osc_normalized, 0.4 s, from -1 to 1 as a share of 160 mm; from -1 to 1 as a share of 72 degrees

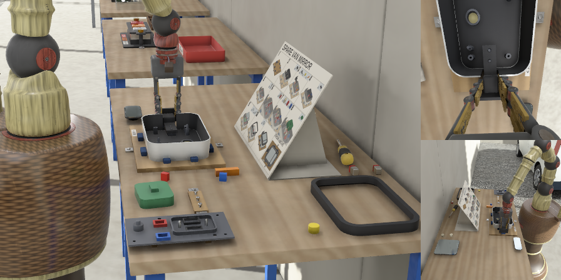R 457 98 53, 1 1 -100, -93 37 -1, 37. Base. Camera -467 -1617 658, 50 80 -33, 85 -53 1

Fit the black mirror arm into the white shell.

[0.003, -0.006, -0.001, 0.000, 0.000, 0.000, 0.21, 0.000, 0.000, 0.000]
